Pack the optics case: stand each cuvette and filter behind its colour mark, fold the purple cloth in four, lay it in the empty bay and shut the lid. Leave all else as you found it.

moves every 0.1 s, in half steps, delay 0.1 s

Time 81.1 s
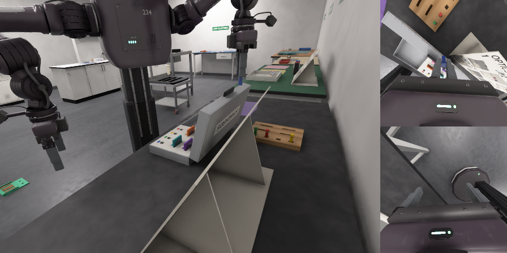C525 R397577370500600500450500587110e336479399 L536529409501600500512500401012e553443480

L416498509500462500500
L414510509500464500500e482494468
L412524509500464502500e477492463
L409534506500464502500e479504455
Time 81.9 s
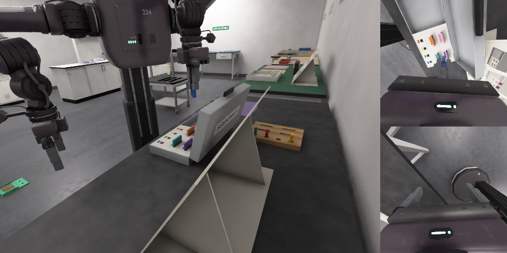C525 R397577370500600500450500587110e336479399 L495542411501600501564500423012e543444460

L421568498498474502500
L425570497498474502500
L429572498500476500500e450546437
L431572496500478500500e447552440
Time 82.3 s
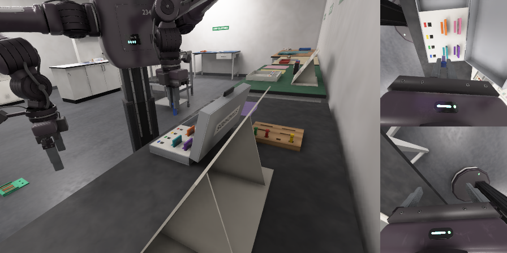C525 R397577370500600500450500587110e336479399 L480556410500600501576500435012e536453449

L438568495498480500500e457564450
L452564496498484502500
L472558498
L489552502
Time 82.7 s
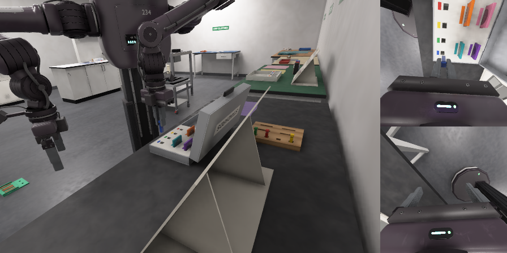C525 R397577370500600500450500587110e336479399 L467573408500600500584500446012e525467437

L497540504500500500500
L499528504
L502514502
hold
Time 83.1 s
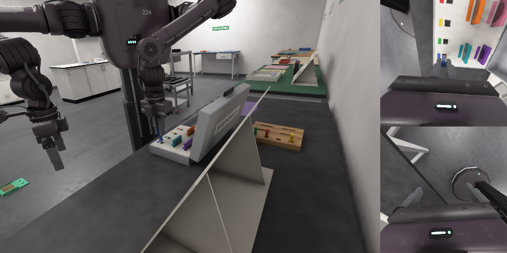C525 R397577370500600500450500587110e336479399 L467580408500600501584500446012e524472435

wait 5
L502498502
hold
hold
hold
L502500502
L502504502
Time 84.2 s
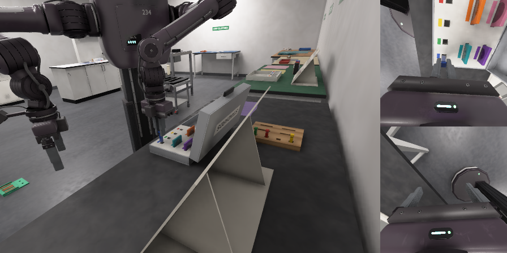C525 R397577370500600500450500587110e336479399 L467580408500600501584500446012e524472435

L502506502
L502506502498500500500
L502508502
L499508504
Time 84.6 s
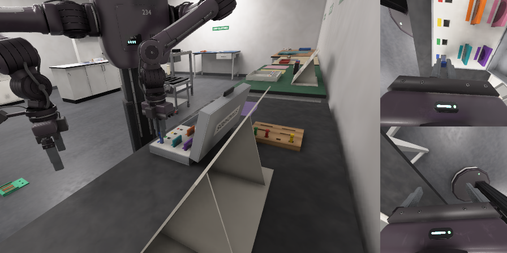C525 R397577370500600500450500587110e336479399 L467581408500600500584500446012e524473435

hold
hold
hold
L502510502
L502520502
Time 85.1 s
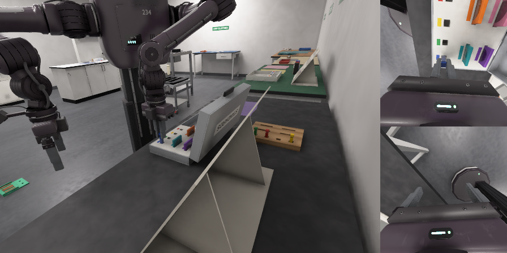C525 R397577370500600500450500587110e336479399 L467582408501600500584499446012e524473435

L502524502e493514496
L502520502e491508494
Re505496495 L499510504
L502510502
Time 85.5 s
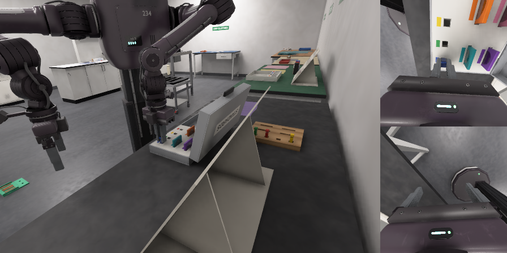C525 R397577370500600500450500587110e336479399 L467586408500600500584500446012e523476435

hold
hold
L501504504
L502500502500500500519
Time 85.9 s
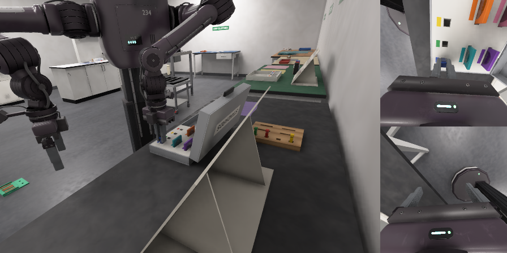C525 R397577370500600500450500587110e336479399 L467586408500600500584500446012e523476435

hold
hold
L499500504
L499498504
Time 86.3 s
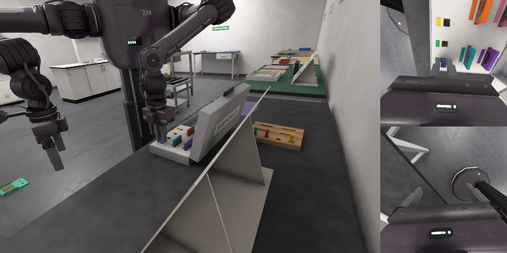C525 R397577370500600500450500587110e336479399 L467587408500600500584500446030e523476435

hold
L502496502
L502486502
L502472502
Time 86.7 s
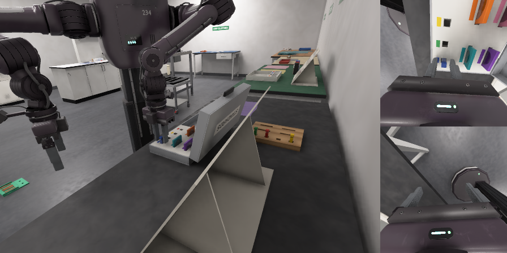C525 R397577370500600500450500587110e336479399 L467586408500600500584500446031e523476435

L505446505e511460508
L513424507500502500500
L532414513500512500500
L555414519500522500500
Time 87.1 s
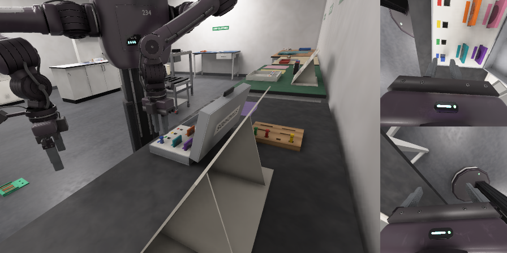C525 R397577370500600500450500587110e336479399 L468575408500600500584500446031e526468437

L567416522500528500500
L572418519502528500500e549436561
L574422515502528500500
L577424512500530498500
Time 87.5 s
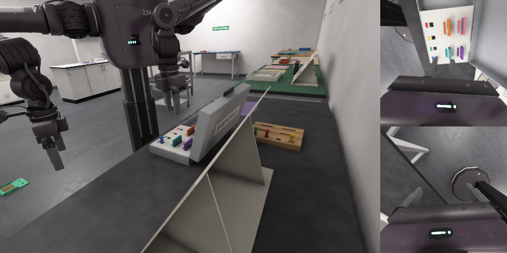C525 R398577370500600500450500587110e336479399 L482556412500600500572500431031e538454449

L580428508500532498500
L583430505500532500500
L587434502500532500500
L590440498500534500500e517470559
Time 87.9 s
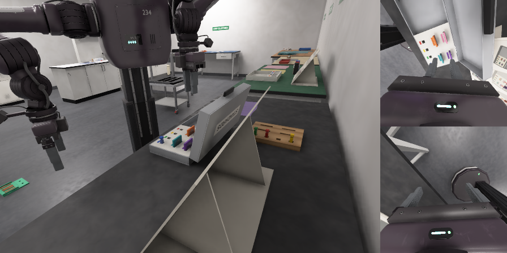C525 R397577370500600500450500587110e336479399 L502538413500600500551500414031e549443469

L593448496502536500500e508474549
L595456495500538498500e506482540
L593468494500538498500e506488532
L591480496500538500500e504494521
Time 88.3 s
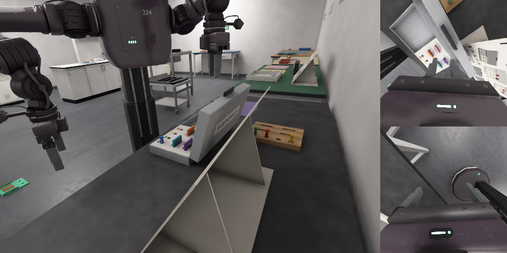C525 R397577370500600500450500587110e336479399 L520529412500600500529500404031e550440478

L588496498500538500500e505500515
L584510501500538498500
L581526504498538498500
L574542509498538500500
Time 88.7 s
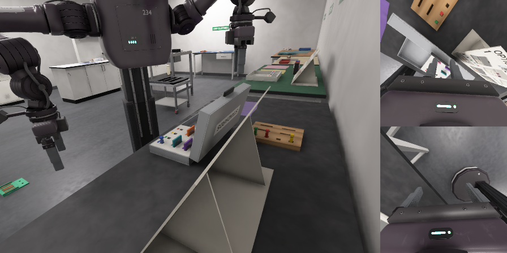C525 R397577370500600500450500587110e336479399 L540527411500600501500501400031e552439483

L566560516500538500500
L561576521500536498500e530554504
L552586527498534500500e537570510
L543594531500532500500e534574513
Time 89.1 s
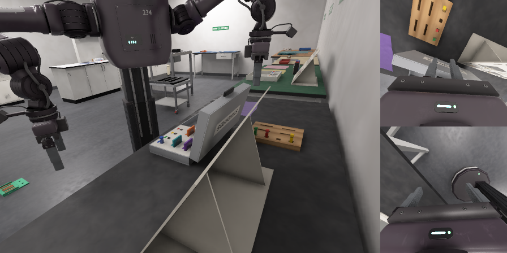C525 R397577370500600500450500587110e336479399 L555540413500600500472500404031e557447484

L534596533500528500500e528574512
L525596536500524500500e522568513
L505580534501518504500e513556505
L490566529504512511500e507544495
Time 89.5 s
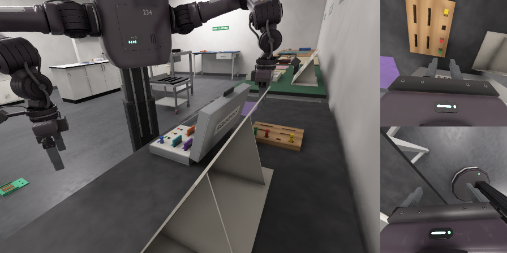C525 R398577370500600500450500587110e336479399 L563562420500600501452501412031e563462488

L488562518504506509500e504544489
L494560507e503542486
L498548502
L500532502
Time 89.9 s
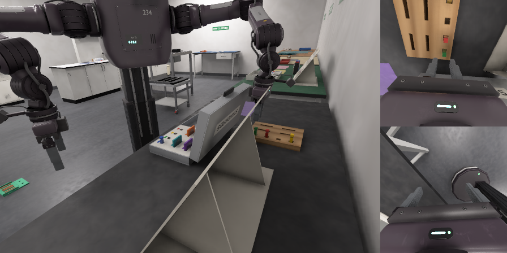C525 R397577370500600500450500587110e336479399 L561578424494600504447500415031e564473487

L499516504
L500502502
hold
hold
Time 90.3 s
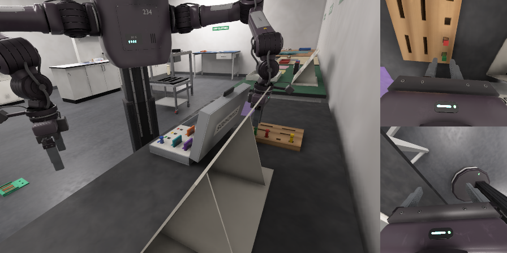C525 R397577370500600500450500587110e336479399 L561581424494600504447500415031e564474486

hold
hold
L498498502
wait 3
L500506502
L500514502
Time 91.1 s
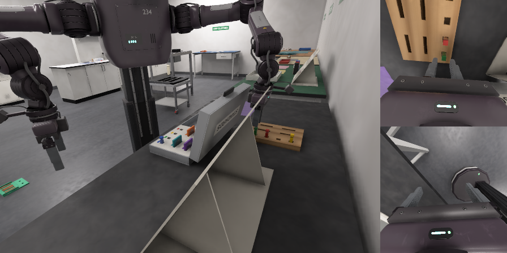C525 R397577370500600500450500587110e336479399 L561581424494600504447500415031e564474486

L500526502
L498532502
L498528502
L500518502
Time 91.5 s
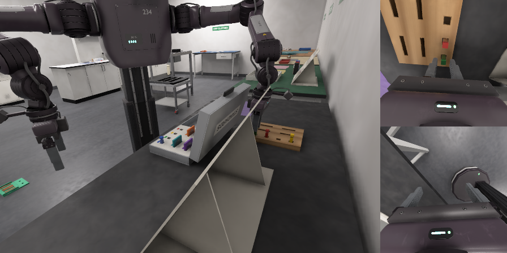C525 R397577370500600500450500587110e336479399 L561588424494600504447500415031e564477484

hold
L500500502
L500498502500500500469
hold
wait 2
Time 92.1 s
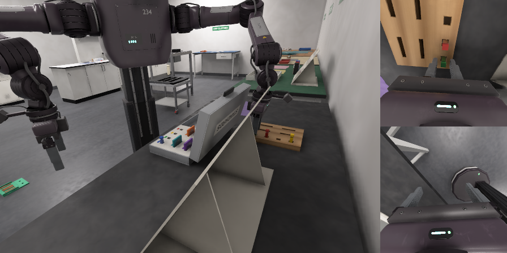C525 R397577370500600500450500587110e336479399 L561589424494600504447500415031e564478484

hold
hold
hold
hold
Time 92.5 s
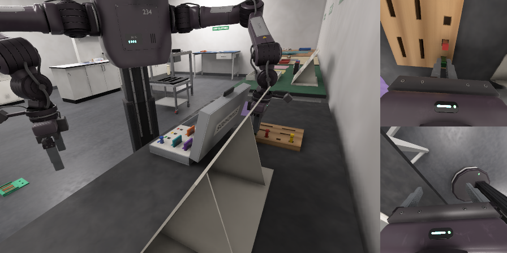C525 R397577370500600500450500587110e336479399 L561589424494600504447500415012e564478484

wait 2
L500486502
L500470502
L500446502
L502424500
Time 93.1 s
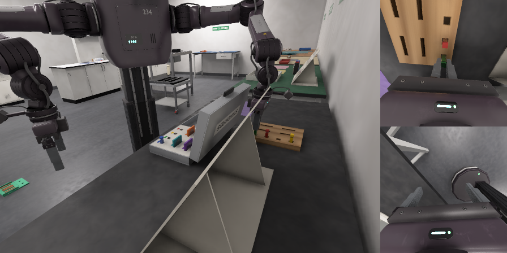C525 R398577370500600500450500587110e336479399 L561582424494600504447500415012e564475486

L507416495495500493500e500460518
L515418489494498489500
L504410478496488491500
L490400471498476498500
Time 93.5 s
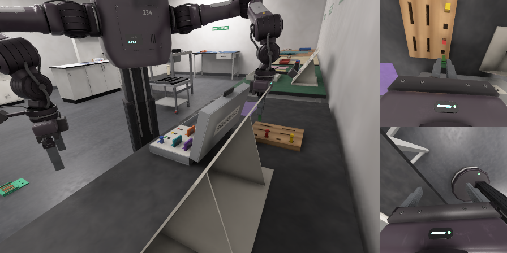C525 R397577370500600500450500587110e336479399 L563563421500600500450500413012e564467490

L475398470500470500500e486452479
L467400473500468500500e479434475
L457404479500466500500e475434474
L447414487502464500500e472436478
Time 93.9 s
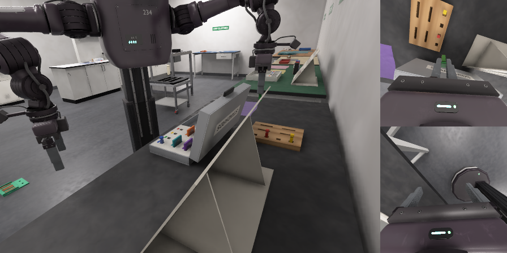C525 R397577370500600500450500587110e336479399 L556541414500600500473500404012e560454487

L440430494500462500500e471440484
L435444499500462500500e472446488
L430462504500462500500e476458489
L425476509500462502500e484476489
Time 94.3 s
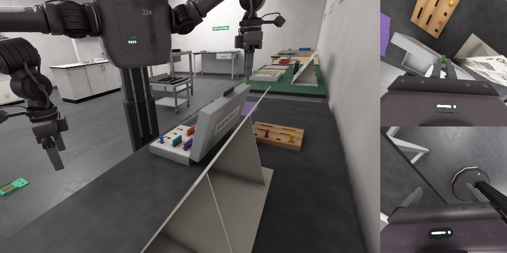C525 R397577370500600500450500587110e336479399 L544529413501600500498500400012e556445485

L418492512500462502500e490490488
L416504513500462500500e485486483
L411518517500462500500e485490474
L407528518500462502500e491502465
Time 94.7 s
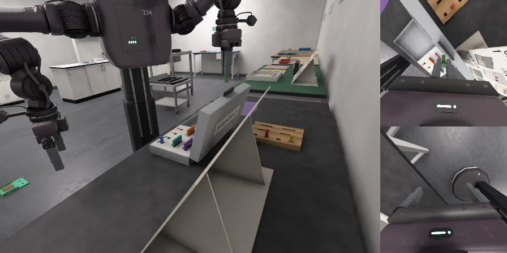C525 R397577370500600500450500587110e336479399 L525528415501600500527500404012e552440483

L407540516500462502500e491514453
L409550514500462502500e485520442
L412560513500462502500
L412564509500464500500
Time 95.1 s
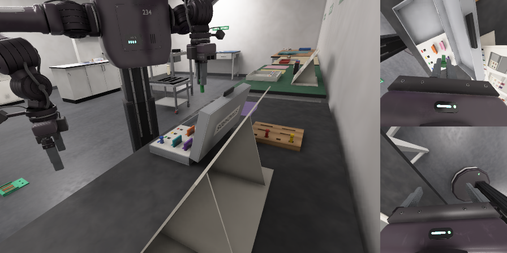C525 R397577370500600500450500587110e336479399 L502540419501600500556500417012e549443470

L415568505498468500500
L420572502498468502500
L423576497500468502500
L429576496500470500500
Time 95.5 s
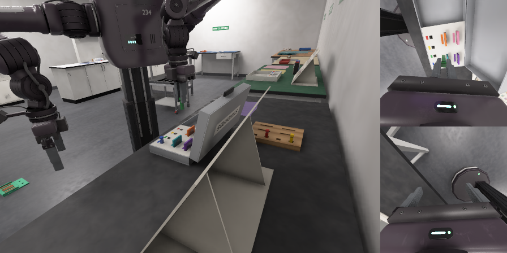C525 R397577370500600500450500587110e336479399 L484557418500600501575500434012e540454452

L440574494498474500500
L450570494498478502500
L470562498495488505500
L489556502491496506500
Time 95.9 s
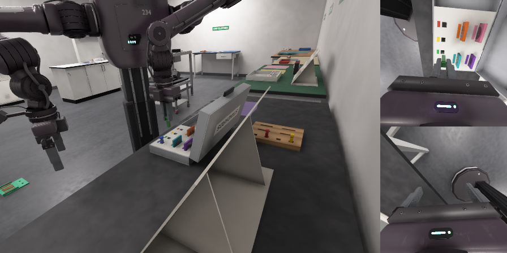C525 R397577370500600500450500587110e336479399 L473571417500600500584500446012e533464442

L499544504491500506500
L503530505493500503500
L502514502
hold
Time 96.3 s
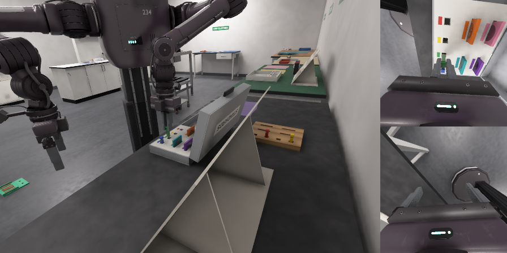C525 R398577370500600500450500587110e336479399 L473580417497600494585500447012e534471442

hold
hold
hold
hold
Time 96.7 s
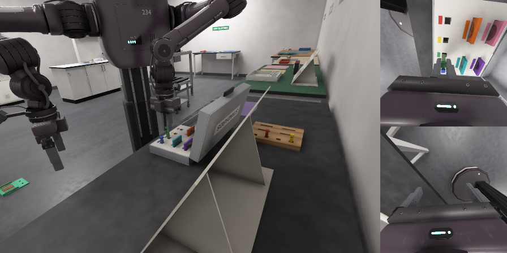C525 R397577370500600500451500587110e336479399 L472580417497600494584499446012e534471441

L503498505
hold
hold
L502500502
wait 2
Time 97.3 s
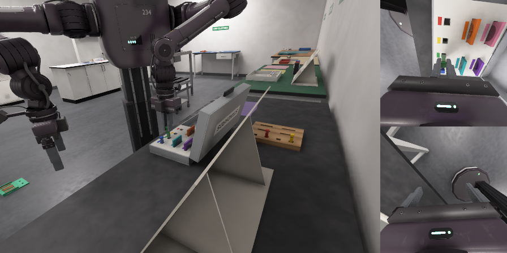C525 R397577370500600500450500587110e336479399 L473580417497600494584499446012e534471442

L502500502500500502500
L502502502
L502506502
L502508502
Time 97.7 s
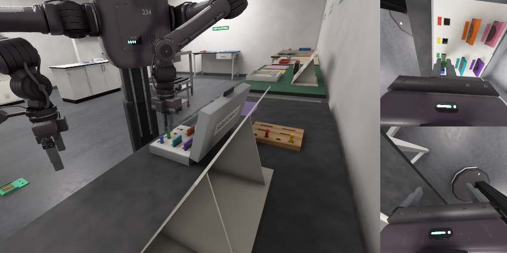C525 R397577370500600500450500587110e336479399 L473580417496600494584500446012e535472442

L502508502
L500506502
hold
hold
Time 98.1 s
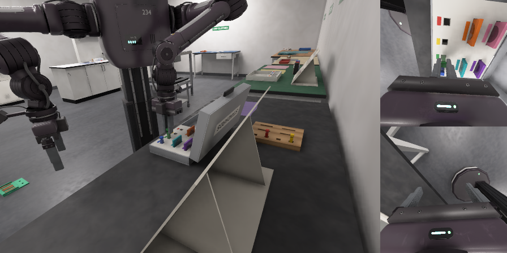C525 R397577370500600500450500587110e336479399 L473582417496600494584500446012e535473442

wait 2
L502510502
L502520502
L501524504e493512494
L501522504e493512494
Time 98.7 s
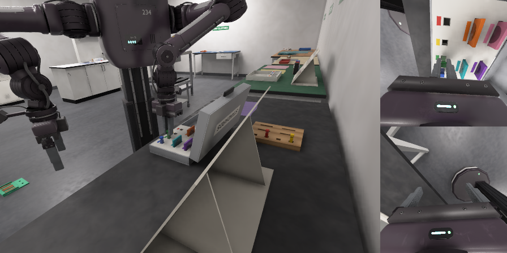C525 R397577370500600500450500587110e336479399 L473585417496600494584500446012e534475441

L500512502e496504497
Le496506497
hold
hold
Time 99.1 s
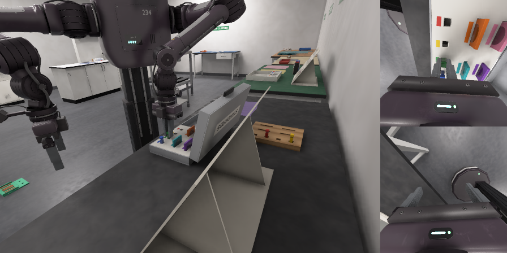C525 R397577370500600500450500587110e336479399 L473586417496600494584500446012e533475441

L502506502
L502500502500500500519
hold
hold
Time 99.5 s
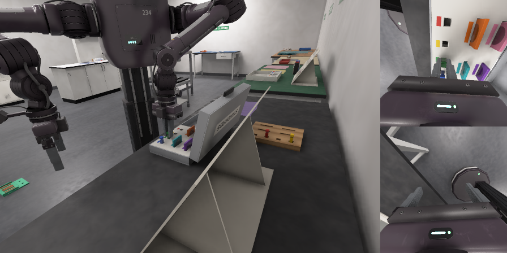C525 R397577370500600500450500587110e336479399 L473586417496600494584500446012e534475441

hold
hold
hold
L500496502
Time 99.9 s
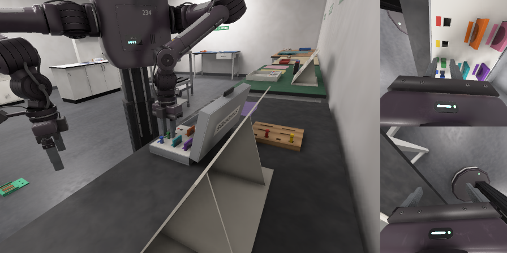C525 R397577370500600500450500587110e336479399 L473586417497600494584500446031e534475441

L500486502
L502472502
L505450503
L511430504
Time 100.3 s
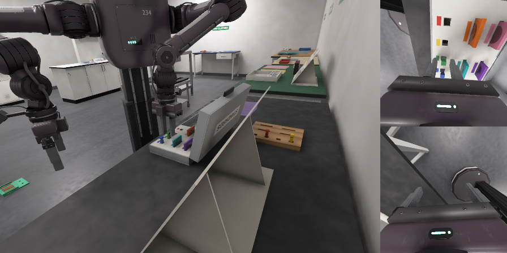C525 R397577370500600500450500587110e336479399 L473583417496600494584500446031e534473441

L530416504504508499500e523438529
L550412506507518495500e523430537
L562412507507520493500e524436544
L566416505507522495500e528442553
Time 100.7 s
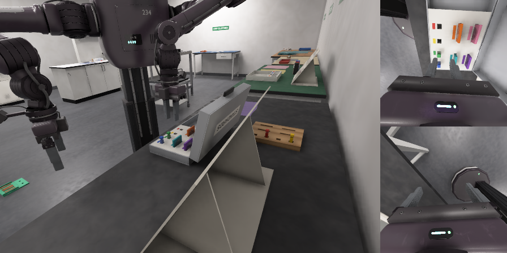C525 R397577370500600500450500587110e336479399 L479566417498600497581500441031e539461448

L569420502505524497500e531448559
L569420500500524498500e530454563
L574424499500524500500e527458567
L576428497500526500500
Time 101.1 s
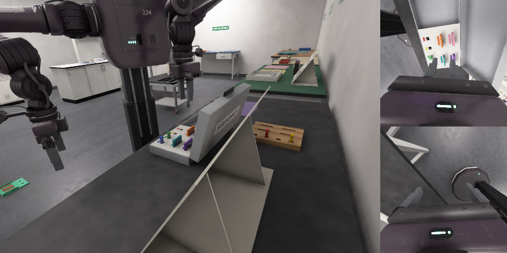C525 R397577370500600500450500587110e336479399 L494548417500600500569500428031e546449462

L581434494500530500500
L588442491500534500500
L590454488500536500500
L590464488500536498500
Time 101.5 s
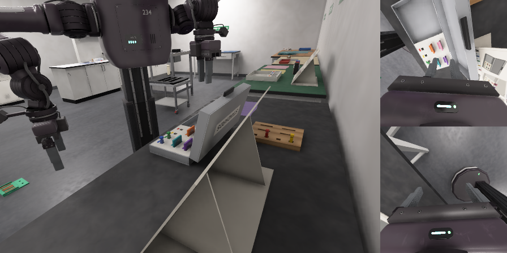C525 R397577370500600500450500587110e336479399 L515532415499600500548500412031e552442479

L588478487500536498500e500488518
L589492485500536498500e498492510
L587508485500536500500e502502500
L587522485498538500500e503510495
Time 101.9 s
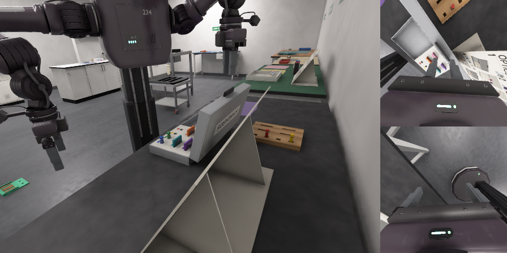C525 R397577370500600500450500587110e336479399 L532528412500600500526500403031e552440482

L586536487498538498500
L586546489500536498500
L582556490500536500500e513538476
L580564490498536500500e519554477
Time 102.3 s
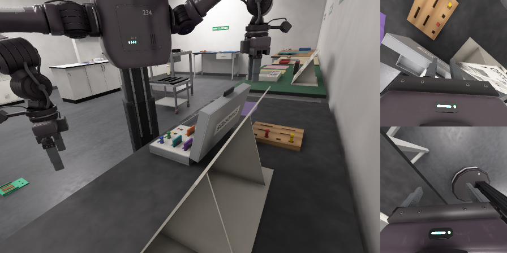C525 R397577370500600500450500587110e336479399 L554537408500600501494501400031e554446479

L577572493498532500500e519558479
L574574497498530498500e517564477
L571576500498528498500e515568478
L567578501498528500500e509570475
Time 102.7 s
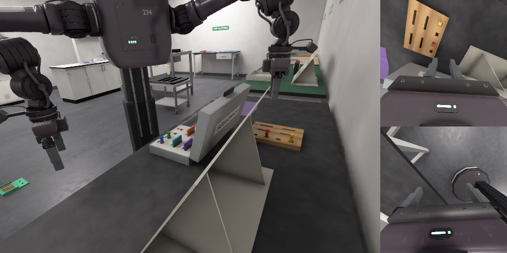C525 R397577370500600500450500587110e336479399 L571553406500600500470500405031e558459475

L565580501498528500500e502568470
L563580503500526500500e497568467
L552576505500520500500e493562466
L540568504498516500500e488556471
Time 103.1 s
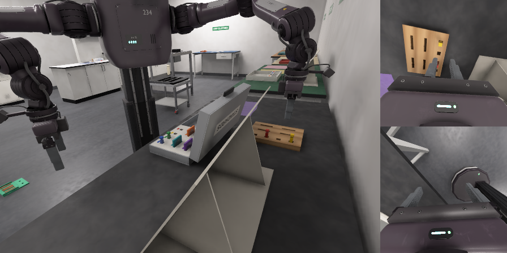C525 R397577370500600500450500587110e336479399 L584569406500600501454500411031e559471471

L522548504498510498500e494544480
L507530504
L500512502
hold
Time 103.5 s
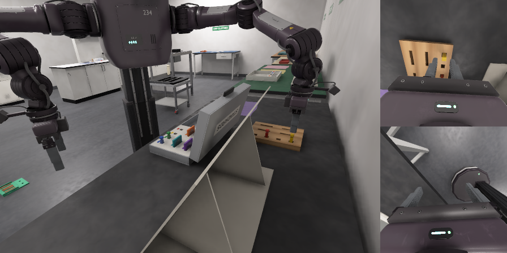C525 R398577370500600500450500587110e336479399 L590581406500600500447500415031e557480467

hold
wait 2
L499500504
hold
L497500504
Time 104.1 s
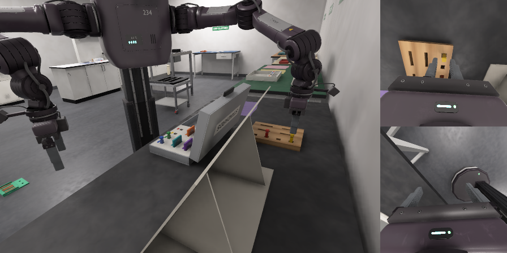C525 R397577370500600500450500587110e336479399 L589581406500600500447500415031e557480467

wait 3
L497504504
L497512504
L498524502
L498530502
